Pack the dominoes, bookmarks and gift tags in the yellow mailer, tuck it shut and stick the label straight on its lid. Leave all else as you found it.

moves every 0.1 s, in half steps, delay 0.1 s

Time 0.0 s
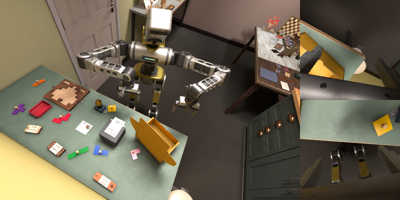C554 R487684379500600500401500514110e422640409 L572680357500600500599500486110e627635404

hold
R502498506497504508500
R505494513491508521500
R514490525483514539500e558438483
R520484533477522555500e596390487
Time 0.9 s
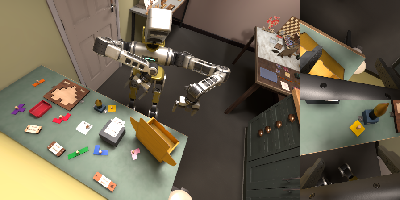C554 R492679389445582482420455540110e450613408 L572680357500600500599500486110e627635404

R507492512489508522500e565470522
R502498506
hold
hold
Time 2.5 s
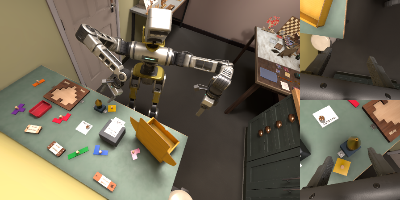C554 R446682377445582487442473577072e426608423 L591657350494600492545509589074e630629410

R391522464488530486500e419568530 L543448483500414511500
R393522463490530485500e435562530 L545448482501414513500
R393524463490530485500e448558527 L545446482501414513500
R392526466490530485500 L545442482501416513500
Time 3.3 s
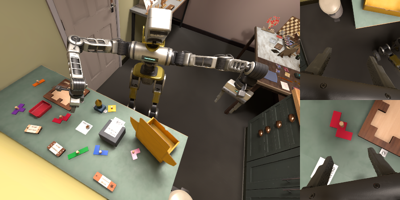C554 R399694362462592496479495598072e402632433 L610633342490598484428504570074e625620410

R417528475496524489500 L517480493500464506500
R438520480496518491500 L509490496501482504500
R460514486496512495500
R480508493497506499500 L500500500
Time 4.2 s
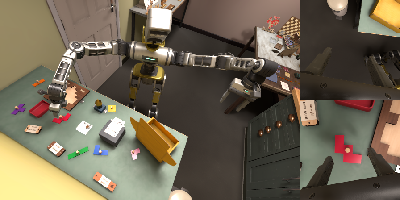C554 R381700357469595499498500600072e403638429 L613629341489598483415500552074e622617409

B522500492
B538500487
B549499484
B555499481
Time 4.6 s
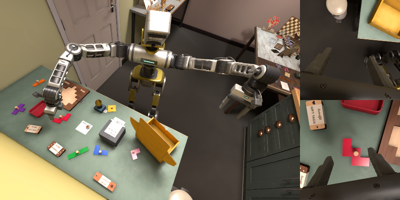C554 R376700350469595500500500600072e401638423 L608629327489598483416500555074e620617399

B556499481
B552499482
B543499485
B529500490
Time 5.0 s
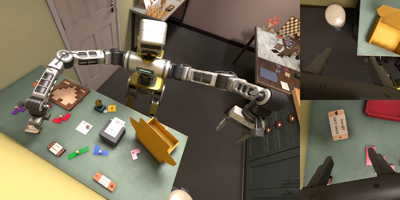C554 R365700335469595502506500600072e394638407 L595630299488598484419500559074e611617370

B513500496
hold
hold
hold
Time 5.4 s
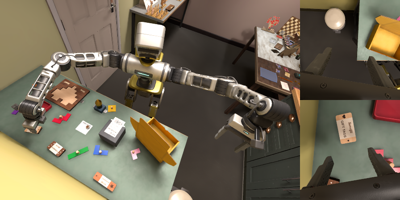C554 R363700332469595502507500600072e392638401 L593629293488598484420500560074e608617360

R499502498
hold
hold
R483512500500502500500
R465526499
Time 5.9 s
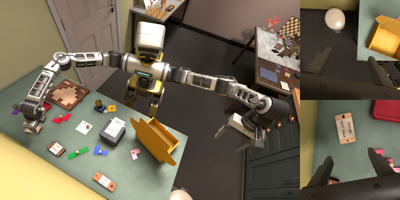C554 R363700332469595502507500600072e392638401 L593629294488598484420500560074e608617361

R451538500500504500500
R444544499
R451546500500502500500
R466546501500502500500
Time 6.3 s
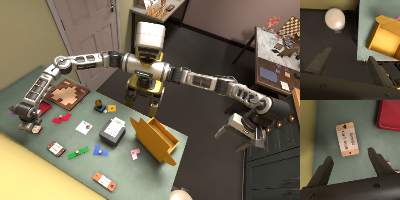C554 R353707332469595503510500600072e393643398 L593629293488598484420500560074e608617361

R478542500
R485534500
R492520501
hold
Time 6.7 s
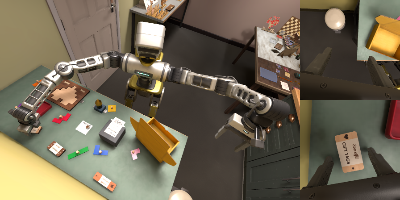C554 R348716332470595504510500599072e395649394 L593629293488598484420500560074e608617361

hold
R500500500500500500468
hold
hold
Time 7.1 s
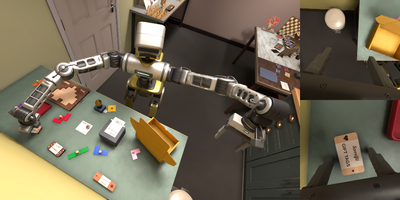C554 R347717332469595503510500599060e395650394 L593629293488598484420500560074e608617361

hold
hold
R500500500500500500495
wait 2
R501478504
R506454509
R513434512500498500500
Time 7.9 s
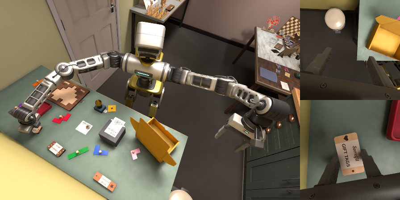C554 R347716333469595504510500599044e394649395 L592629293488598484420500560074e608617361

R526428511499492498500
R554440500501478497500
R582456491500462496500
R603468483500452496500e492470529
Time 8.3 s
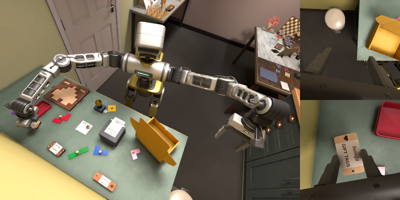C554 R354702334470595501502500600044e391641402 L592629294488598484420500560074e608617361

R613472481500448496500
R617476479501444497500
R618476478501442497500
R618474477500444500500
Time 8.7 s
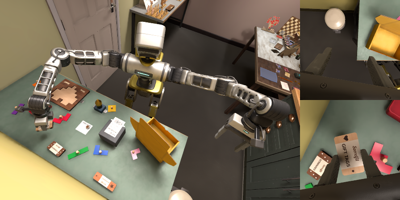C554 R377695330474596490465500594044e390636407 L593629293488598484420500560074e608617361

R616474477498446501500
R602478481498452501500
R587482485498460501500e513482484
R566486487498470501500
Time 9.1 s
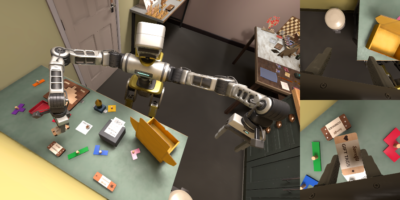C554 R401690325479596480431500572044e392633405 L593629293488598484420500560074e608617361

R546490490498480501500
R522496496498490501500
R506500500
hold
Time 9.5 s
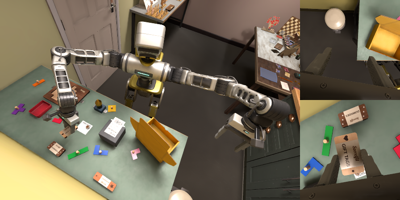C554 R412688323482595475420500560044e393631403 L593629293488598484420500560074e608617361

R498500501500500500500
hold
R500500500 B499500496
B499500490
B499500482
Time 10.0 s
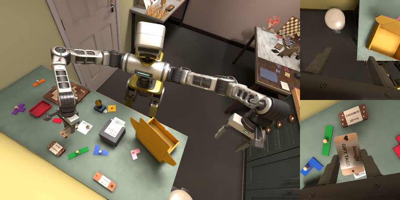C554 R411688324482595475420500560044e393631403 L592629293488598484420500560074e608617361

B498500475
R498500501 L497500499 B497500468
B497500461
B497500454
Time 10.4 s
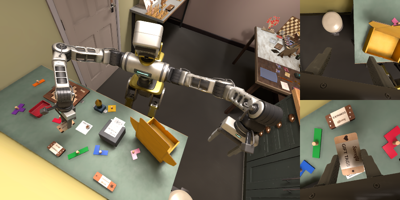C554 R404688332480595477425500566044e391631413 L582629289486598485425500566074e603617355

R498500501 B497500448
B496500442
L498500501 B495500437
B495501433
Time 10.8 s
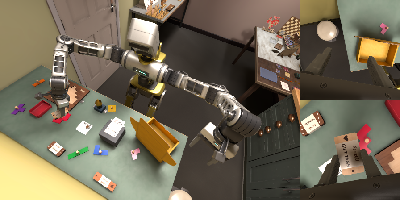C554 R390688352476595480436500576044e390631434 L559629281484598487436500577074e589617343

B495501429
R500500500 L499500498 B495500425
B494500421
R499500503 B494500419
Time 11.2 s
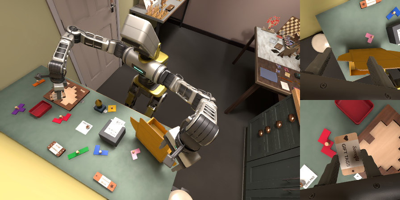C554 R376688382473595485453500588044e393631462 L526630277482598491453500589074e569617331

B494501417
B494501416
B494501416
B494500416
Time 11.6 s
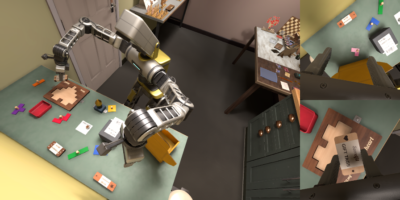C554 R368688420470595492477500597044e405631494 L487629282480598496477500597074e542617323

B494500417
B494500418
B494501420
B495501423
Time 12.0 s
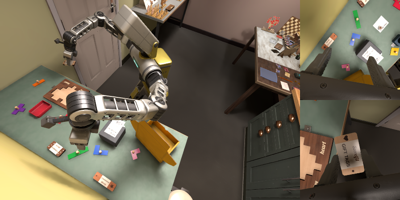C554 R370688460469595500502500600044e424631522 L451629296480598501502500600074e514617322

B495500427
B495500431
R500500500 B495500435
B496500440
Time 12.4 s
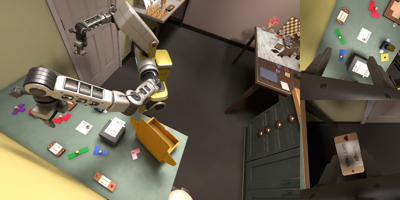C554 R379688494470595507524500597044e446631542 L422629315481598505524500597074e490617327

R499500498 L501500497 B496500446
B497501452
B497501459
B498500465
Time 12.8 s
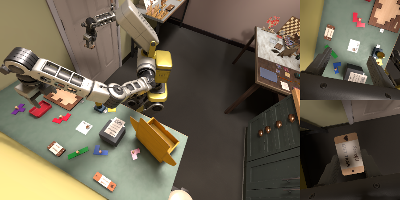C554 R392688517471595512540500592044e465631553 L404629334482598508540500592074e473617334

R499500498 L502500499 B498500472
B498500479
L501500497 B499500487
R499498498 B500500494
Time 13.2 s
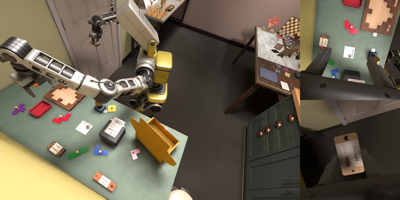C554 R399688528473595514548500588044e476631557 L396629345482598510548500588074e465617339

L499500498
R499500498
L502500499
hold
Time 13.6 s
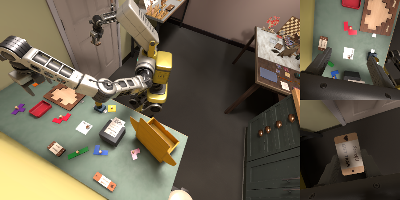C554 R400688529473595515549500587044e477631558 L395629345482598510549500587074e464617339

hold
L498520490500500500510
L497544477
L494572464
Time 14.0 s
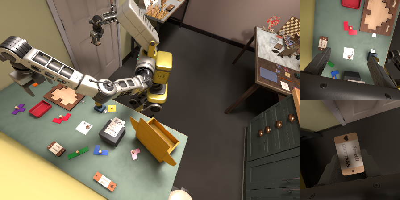C554 R400688529473595515549500587044e477631558 L395631345482598510549500587084e464618338

L491590456
L491602452500502500500
L493606449
L492608447
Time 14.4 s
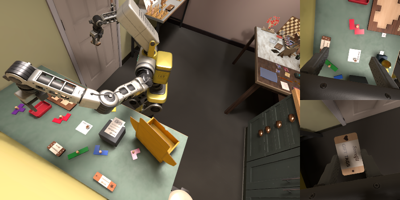C554 R400688529473595515549500587044e477631558 L393649336483598510549500587084e467628330

L492608447
L492608447
L492606447501502502500
L491600450e501526493
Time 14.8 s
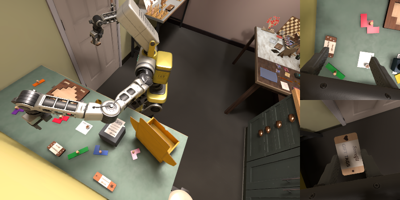C554 R400688529473595515549500587044e477631558 L391673325483598510550500587084e470638325

L492590454
L495570465
L497548477
L497522488
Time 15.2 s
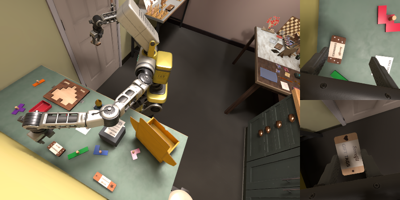C554 R400688529473595515549500587044e477631558 L390692315482598511550499586084e470643324

L499506496
hold
hold
L505516491
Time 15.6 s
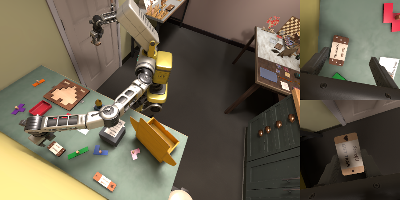C554 R400688529473595515549500587044e477631558 L389695313482598511550500586084e470645324

L510536481
L514556471
L513566469
L510566477
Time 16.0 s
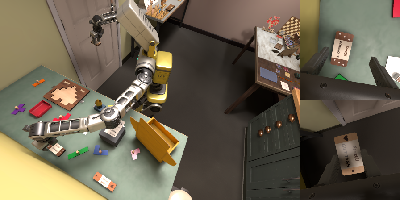C554 R400688529473595515549500587044e477631558 L392704309482598511550500586084e471647324

L502556488
L496546495
L494538502
L496522501
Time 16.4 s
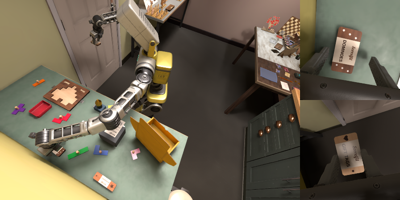C554 R400688529473595515549500587044e477631558 L392716307482598511550500586084e470651324

hold
L500500500
L500500500500502500460
L500500500500502500460
